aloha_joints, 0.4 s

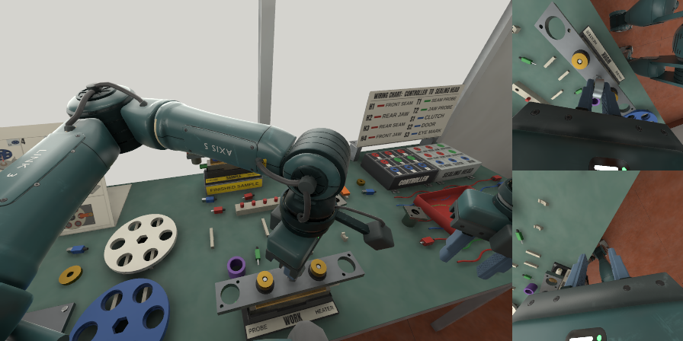R joints 112 70 -104 125 -80 91 77, 362 -280 162, 1 0 -100, -38 -92 -1, 39. L joints 99 15 -89 119 -81 89 -12, 300 -6 151, 0 0 -100, -90 43 0, 16. Torso joints 400. Base. Camera 114 19 482, 78 17 -60, 22 -98 0
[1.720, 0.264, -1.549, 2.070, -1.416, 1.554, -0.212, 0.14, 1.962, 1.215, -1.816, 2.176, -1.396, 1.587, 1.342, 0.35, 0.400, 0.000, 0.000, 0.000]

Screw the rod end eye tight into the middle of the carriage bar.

[1.678, 0.263, -1.524, 2.071, -1.444, 1.585, -1.083, 0.00, 1.960, 1.215, -1.817, 2.176, -1.399, 1.584, 1.341, 0.35, 0.401, 0.000, 0.000, 0.000]
